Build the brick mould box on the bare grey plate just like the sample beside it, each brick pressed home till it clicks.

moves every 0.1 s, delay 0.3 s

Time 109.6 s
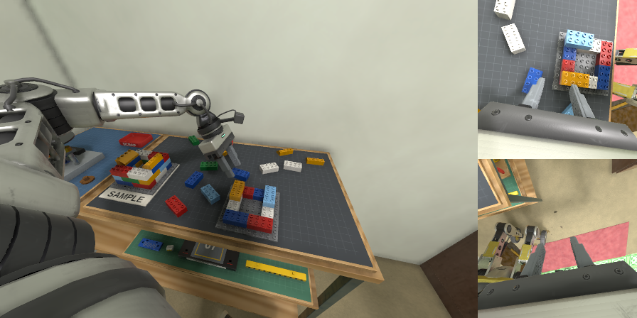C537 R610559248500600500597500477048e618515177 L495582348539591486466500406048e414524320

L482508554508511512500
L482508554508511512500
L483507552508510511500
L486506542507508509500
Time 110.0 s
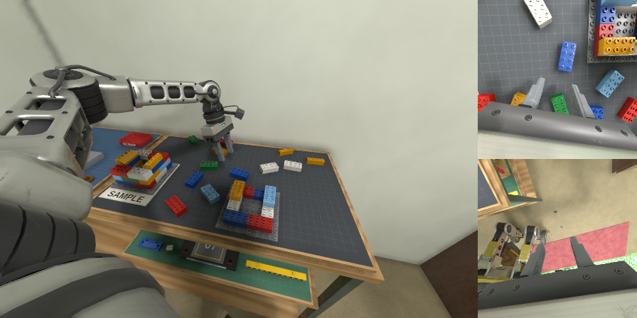C537 R610559248500600500597500477048e618515177 L487585372518598490450500413048e429522327

L490504529506506506500
L495502515504503504500
L498501505
hold
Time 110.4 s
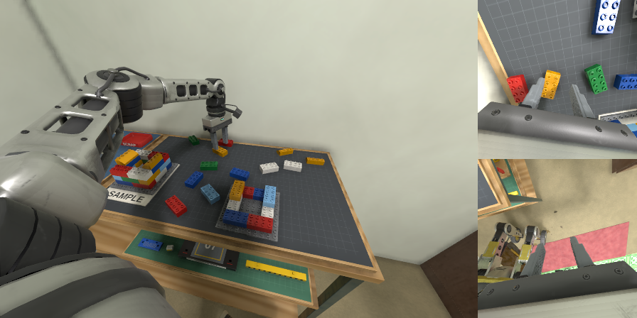C537 R610559248500600500597500477048e618515177 L480587391502600498439500421048e443524331

L500501500500500500500
hold
hold
L499509500
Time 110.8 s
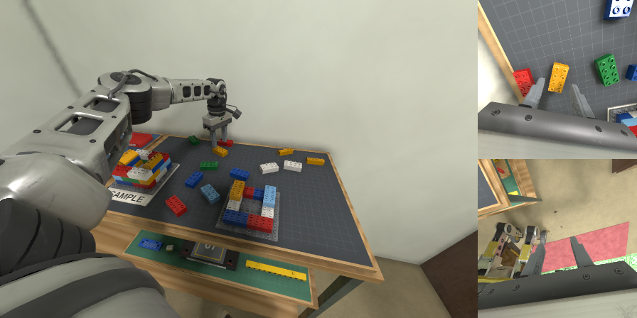C537 R610559248500600500597500477048e618515177 L479588394500600500437500422048e444524332

L499518500e502504501
L499520500
L500516500
L500512500
L500507500500500500460
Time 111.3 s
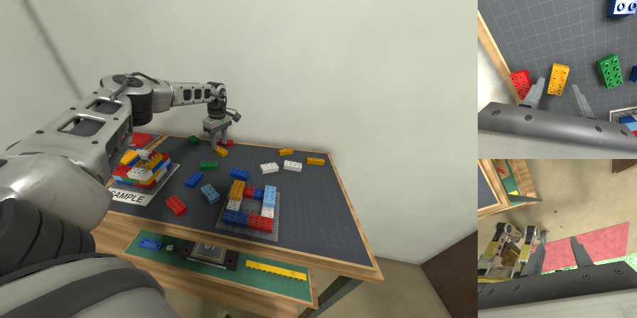C537 R610559248500600500597500477048e618515177 L479593394500600500437500422048e444526332

L500502500500500500460
L500501500500500500460
L500500500500500500490
L501498499500501500490
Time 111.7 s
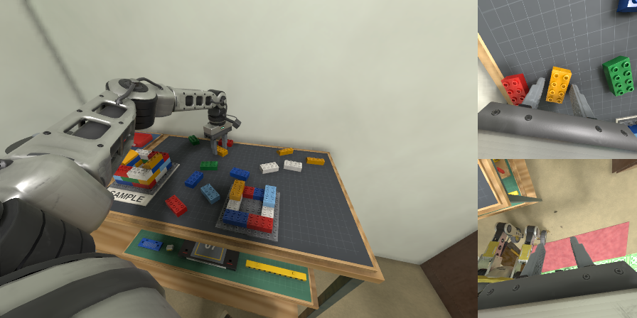C537 R610559248500600500597500477048e618515177 L479597394500600500437500422032e445527332

L503487493500503500490
L507475484500506500500
L515476467500513500500
L522485451500519500500
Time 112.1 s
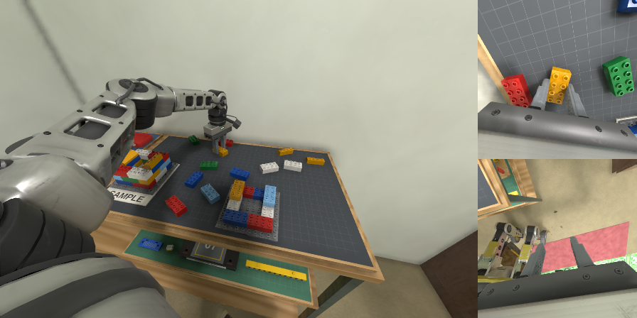C537 R610559248500600500597500477048e618515177 L479596393500600500436500423030e443526332

L525490444500521500500
L526490443499521500500
L527490443499521500500e495489496
L526491443499521500500e500488497
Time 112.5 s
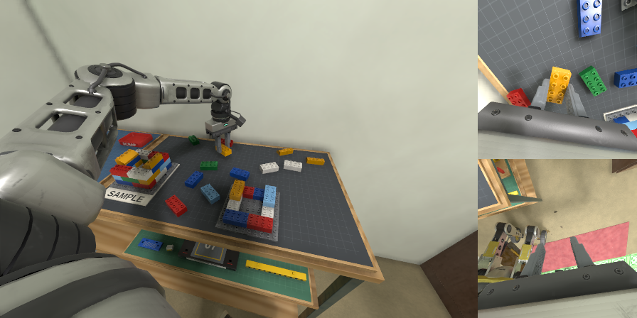C537 R610559248500600500597500477048e618515177 L487587377500600501421500439030e434519328

L526494443499522500500
L527496443499522500500
L527498443499522500500
L527500443499522500500e522491503
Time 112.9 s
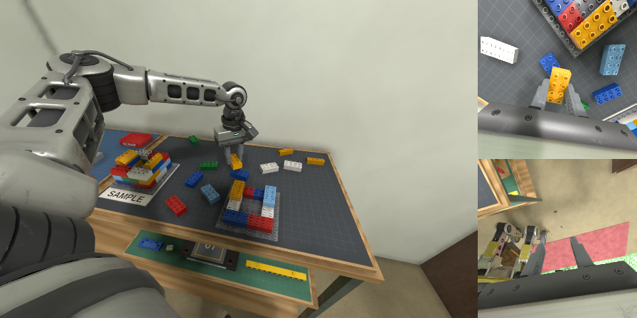C537 R610559248500600500597500477048e618515177 L499583352500600501406500467030e433515327

L527502443499521500500e529489503
L525502446499520500500
L520503456499517500500
L514504469499512499500
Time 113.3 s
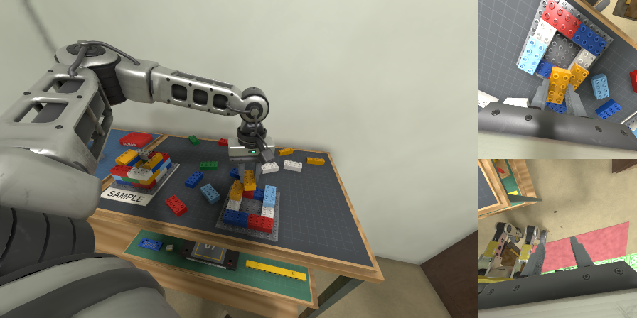C537 R610559248500600500597500477048e618515177 L511583327500600501400500500030e442511328

L508502484499506499500
hold
L500500500500500500500
hold
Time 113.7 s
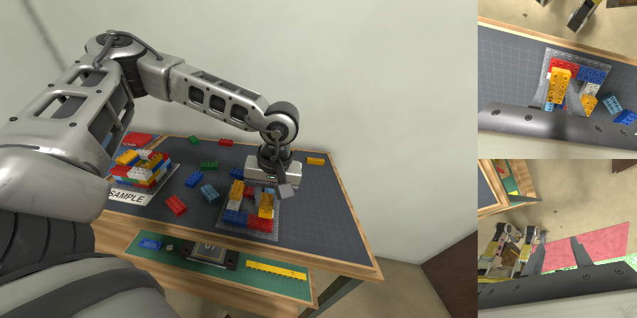C537 R610559248500600500597500477048e618515177 L519584310500600500402500522030e452510329

L500501501
L500506500
L500511500
L500511501
L500509502
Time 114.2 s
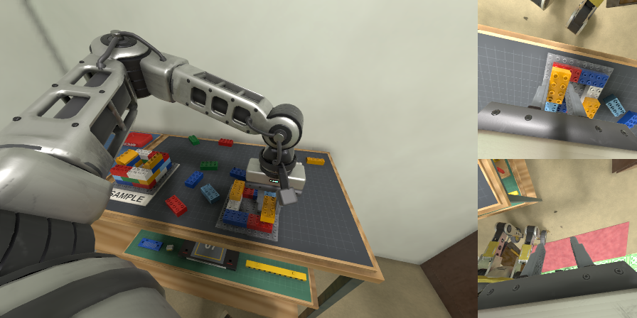C537 R610559248500600500597500477048e618515177 L519584310500600500403500522030e452510329

L500508502
L500507501
L500510500
L499515500
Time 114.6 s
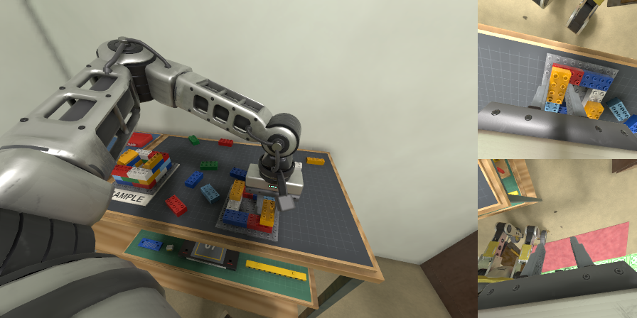C537 R610559248500600500597500477048e618515177 L519589310500600500403500522030e453513330

L499516500500500501500
hold
hold
L499506500e504497499
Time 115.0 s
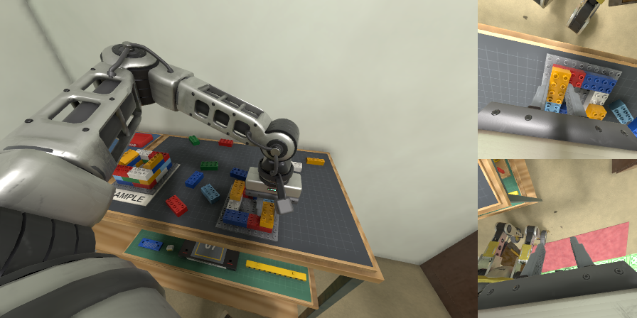C537 R610559248500600500597500477048e618515177 L519591311501600500403501522030e453514331

L500501500500500501513e503496499
L500500500
hold
hold
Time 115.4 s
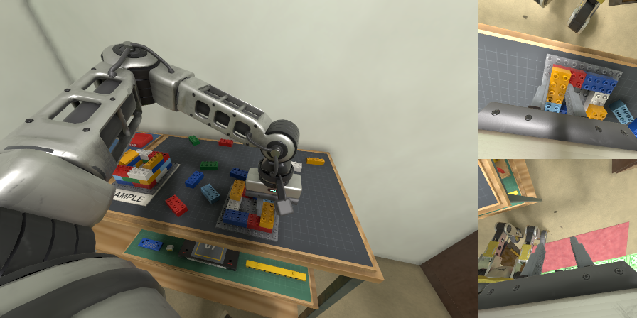C537 R610560248500600500597500477048e618515177 L519591310500600500403500522030e454512330

L500497500
L500485500
L497474502500498500505
L482477511500489500500
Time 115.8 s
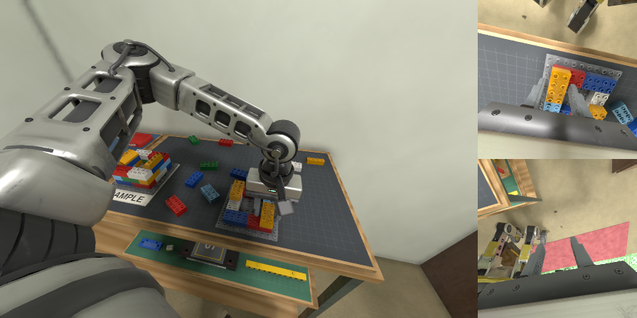C537 R610559248500600500597500477048e618515177 L519591310500600500403500522043e454512330

L466486521500480500500
L457495526500474500500e448504491
L454501528500472500500e448509488
L454504528500472500500e450516486
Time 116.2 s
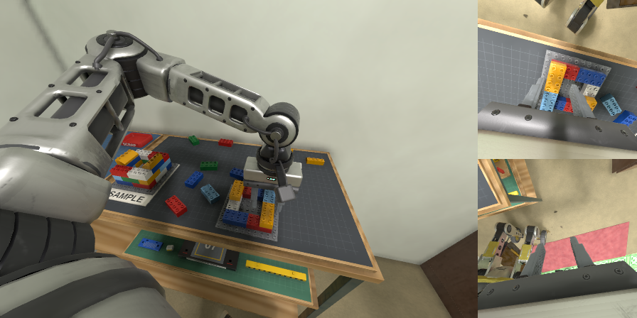C537 R610560248500600500597500477048e618515177 L513582314500600500401500511048e442510328

L454505528500472500500e453518483
L455508528500473500500e457521481
L458512526500475501500e465526483
L467512520500480501500e474523486
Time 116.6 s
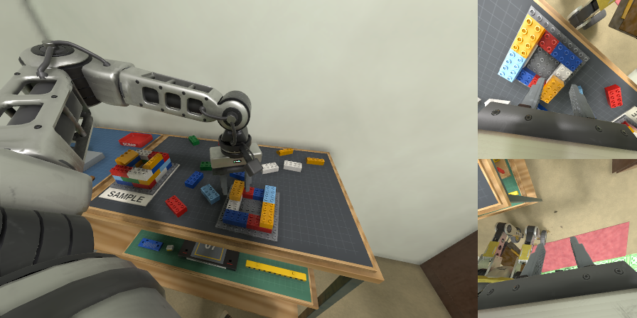C537 R610559248500600500597500477048e618515177 L493582326501600500405501469048e420516321

L478510514500486501500
L490505507501493501500
L497502502
hold
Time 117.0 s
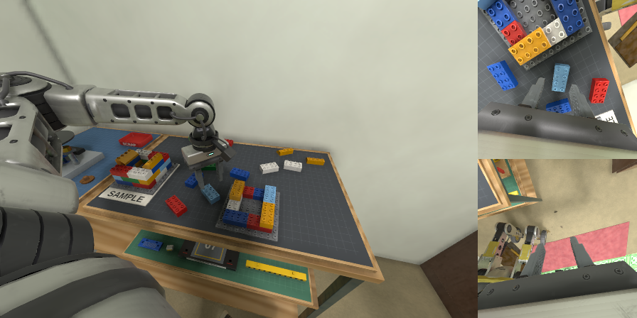C537 R610559248500600500597500477048e618515177 L477587335500600499421500439048e408525315

hold
L504503496
L507507492
L506510493
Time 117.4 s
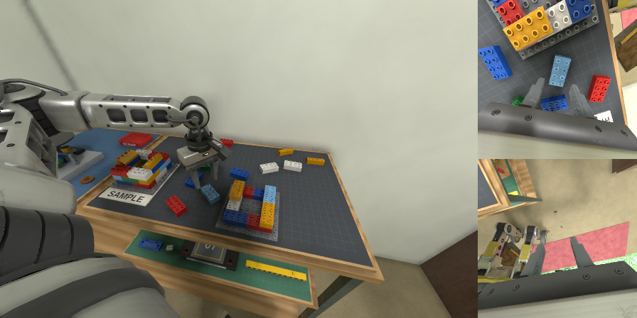C537 R610559248500600500597500477048e618515177 L475588336500600500423500436048e407526314

L503513496
L502515498
L501515498
L501511499
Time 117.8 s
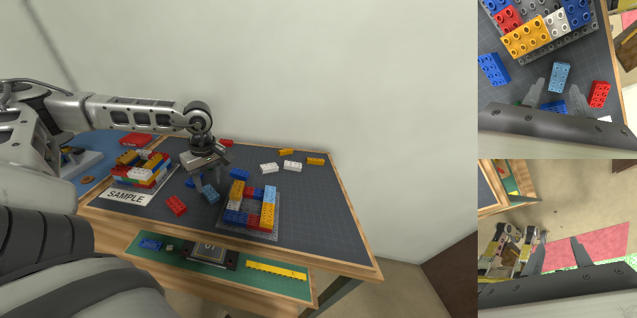C537 R610559248500600500597500477048e618515177 L477591334499600500423500436048e409526316

L500507500500500499460
L500503501500500499460
L500500500500500500463
L500500500
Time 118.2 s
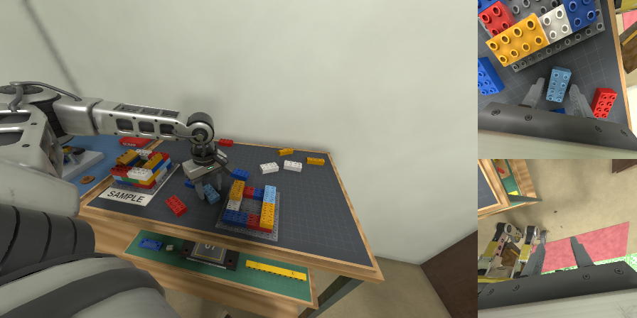C537 R610559248500600500597500477048e618515177 L478597333500600500423500436048e409527317

L500498500
L502487498500503500500
L505475495500507500500
L511474488500517500500
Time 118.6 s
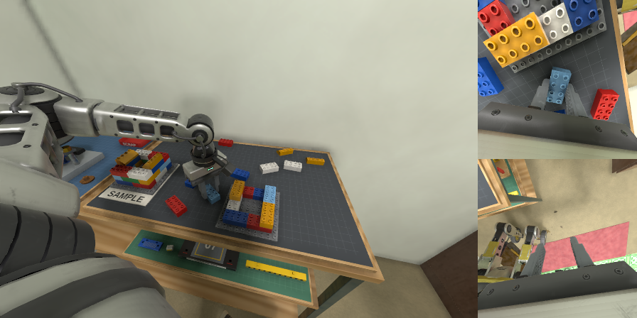C537 R610559248500600500597500477048e618515177 L478597333500600500423500436030e409527316

L518478481500527500500
L522483478500532500500
L522487477499533500500
L522493477499533500500
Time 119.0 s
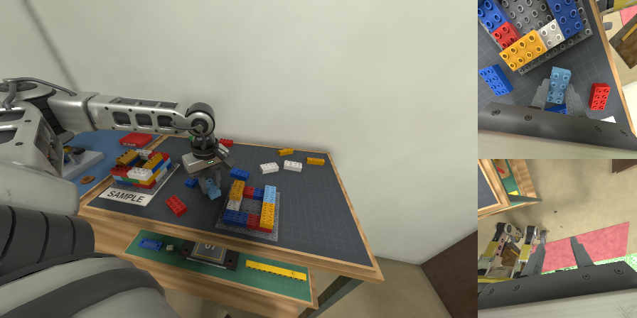C537 R610559248500600500597500477048e618515177 L482588330500600500412500452030e412524318

L521498478500532500500e524487510
L517502482500525500500
L512504488500517500500
L506503494500508500500
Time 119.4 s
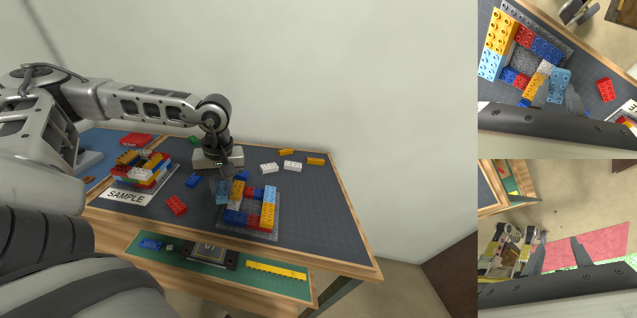C537 R610559248500600500597500477048e618515177 L491583320500600500400500501030e421518323

hold
L500500500499500499500
hold
L500500500500500500500
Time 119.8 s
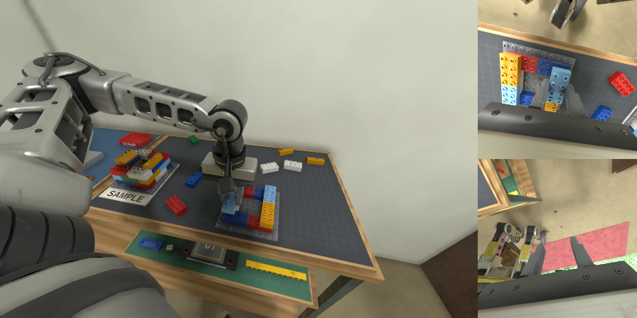C537 R610559248500600500597500477048e618515177 L496584315500600500402500522030e425517325

L500501500
L499506500
L498510500
L499510501
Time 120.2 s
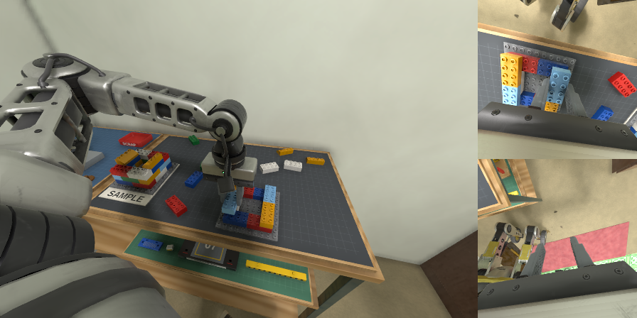C537 R610559248500600500597500477048e618515177 L496584315500600500403500522030e425517324

L500509502
L501508502
L500508501
L499510500
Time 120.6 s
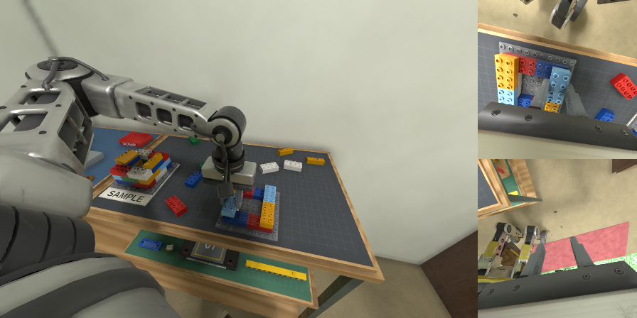C537 R610559248500600500597500477048e618515177 L495588316500600500403500522030e425519325

L499513499
L499514499
hold
hold
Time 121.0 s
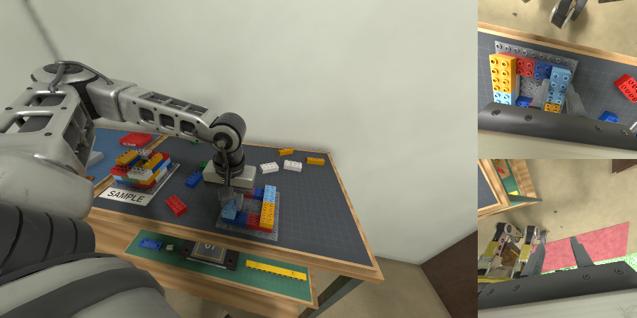C537 R610559248500600500597500477048e618515177 L496590316501600500403500522030e426520326

L499506499
L499501500499500501513
L499500500
hold
hold
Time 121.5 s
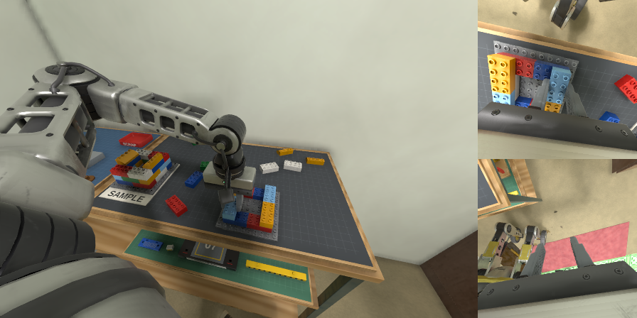C537 R610559248500600500597500477048e618515177 L496591316501600501403500522030e425520325

L500497500
L499484502500497500500
L497473507500492500505
L492480517498480500500e487496493
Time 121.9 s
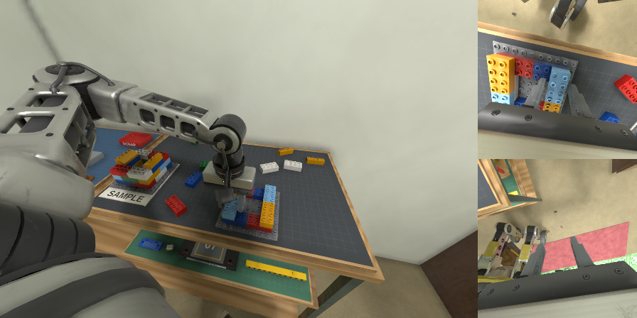C537 R610559248500600500597500477048e618515177 L495591316500600500403500522043e426520325

L487493527496469500500e483502492
L485500532496463499500e482505491
L484502532496462499500
L485502532497462499500
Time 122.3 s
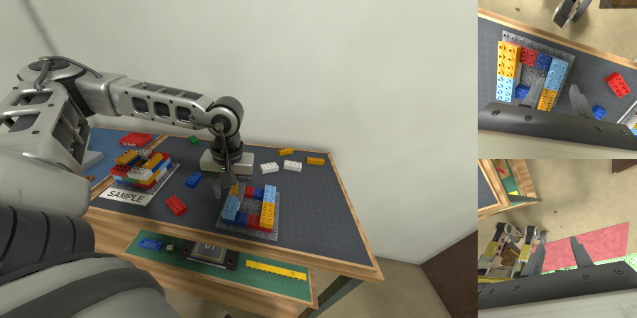C537 R610559248500600500597500477048e618515177 L493583321500600498400500501048e420519322

L485502533497462499500
L485502533497463498500
L485502533498463497500
L486502533498463497500
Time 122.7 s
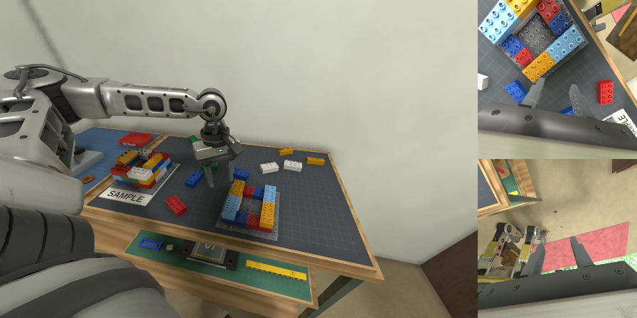C537 R610559248500600500597500477048e618515177 L486583335505600493416500446048e414522319

L486502534498462497500e493501495
L486502535499462497500
L485501535500463496500
L485502534501463496500
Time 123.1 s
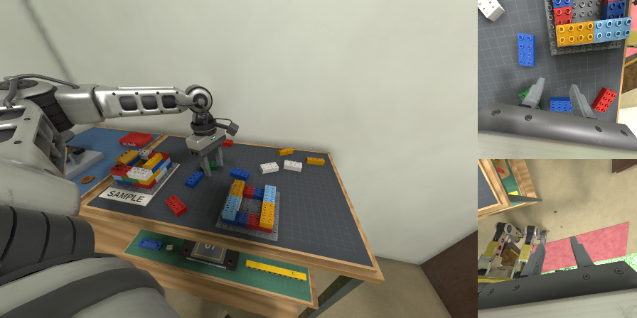C537 R610559248500600500597500477048e618515177 L479584350513599494459500409048e410525317

L485502535501462497500
L484501536501462497500
L484501536502463497500
L484502535503463497500
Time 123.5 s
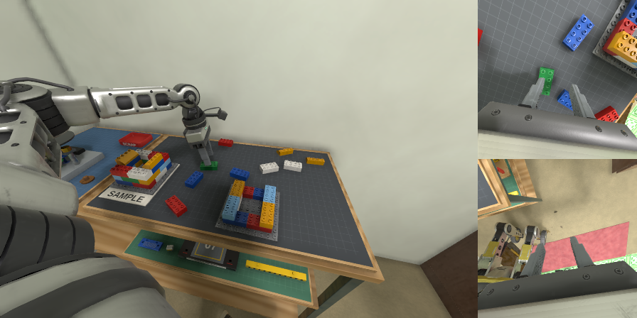C537 R610559248500600500597500477048e618515177 L472585365520598503516500401048e408526315

L484502535503462497500e505495503
L483501536503462497500
L483500536504462498500
L482502535504462498500
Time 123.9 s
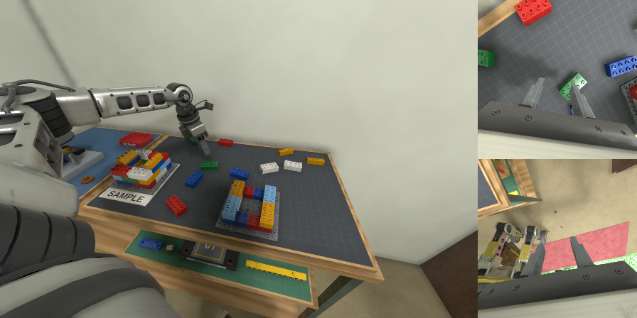C537 R610559248500600500597500477048e618515177 L465586381519597517567500426048e409526316

L481502535504462499500
L481501535504462500500
L481501534504462500500
L481501533504463501500
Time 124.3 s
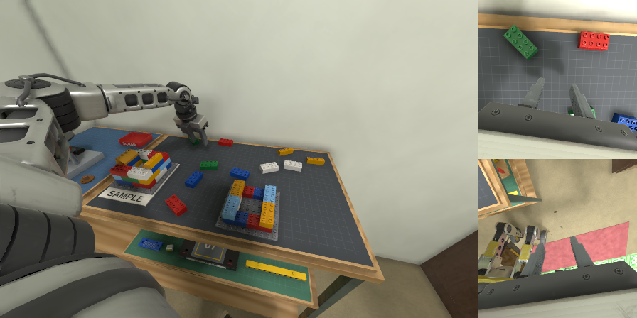C537 R610559248500600500597500477048e618515177 L457586397508595530597500475048e415524320

L481501531504464501500
L485501525503470501500
L490501518502479501500
L495501509501490501500
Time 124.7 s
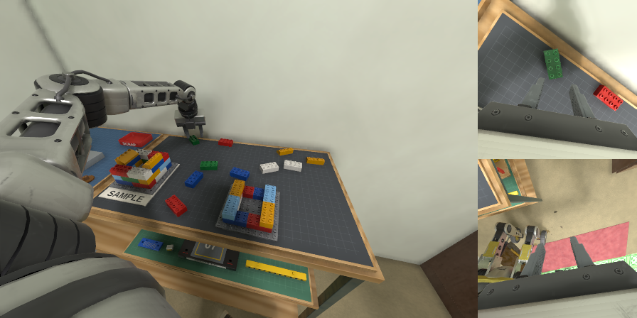C537 R610559248500600500597500477048e618515177 L448586412488593534595500532048e429525328

L499500502501497501500
hold
hold
L500510500
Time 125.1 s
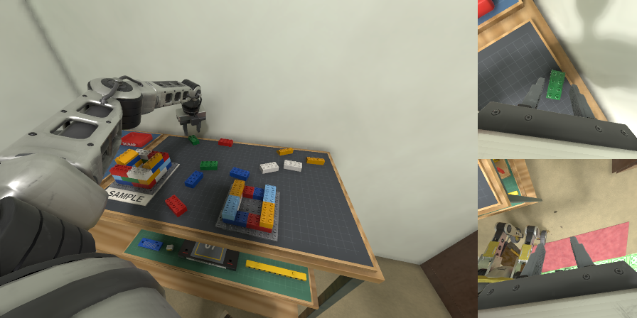C537 R610559248500600500597500477048e618515177 L444587418479592532583500555048e438527331

L500518500
L500520500
L500517500
L500512500
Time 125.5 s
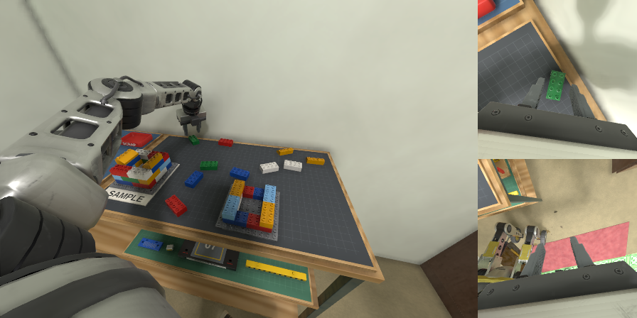C537 R610559248500600500597500477048e618515177 L444589418478592533583500556048e438528331

L500507500500500500460
L500503500500500500460
L500500500500500500463
hold
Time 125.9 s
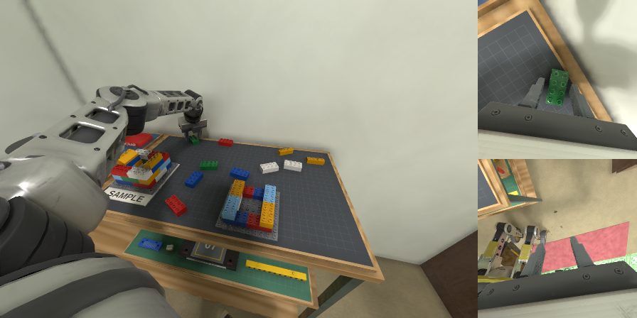C537 R610559248500600500597500477048e618515177 L444596418478592533583500555048e439531331

L501498499500501500500
L504487495500504500500
L508477490500509499500
L518481479499517499500
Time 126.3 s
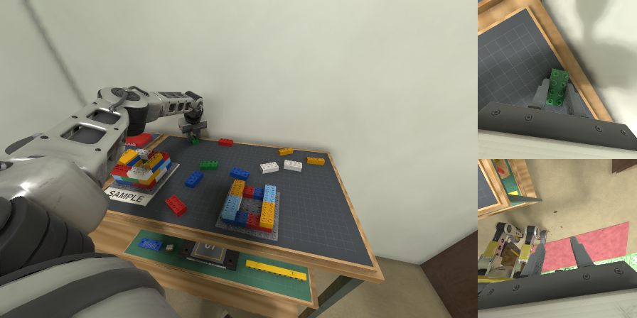C537 R610559248500600500597500477048e618515177 L444596418478592533584500555030e438531331

L527491469498525500500
L532495463498531500500
L535495459498534499500
L536495457498536499500
